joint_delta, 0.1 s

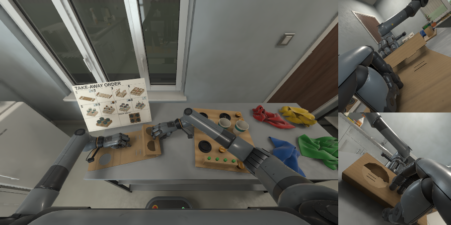R joints 33 29 -46 83 114 -59 -82, 464 65 42, -12 56 -82, -18 80 57, 37, tips 17 20 123, 26 71 124, 6 75 124, -15 74 121. L joints -5 39 -1 87 117 -78 -94, 431 243 13, 14 -63 -76, -18 74 -65, 0, tips 23 -44 81, 23 -47 124, 6 -44 75, -13 -40 67. Torso joints 741. Base. Head 0 49. Camera 125 -3 654, 66 0 -75, 0 -100 0

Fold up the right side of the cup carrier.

R511486487490506515498502t500500500i501505501m500500500r500500500 L505495493483491501490500t500500500i499514493m500500500r500500500 B500500500 E500500
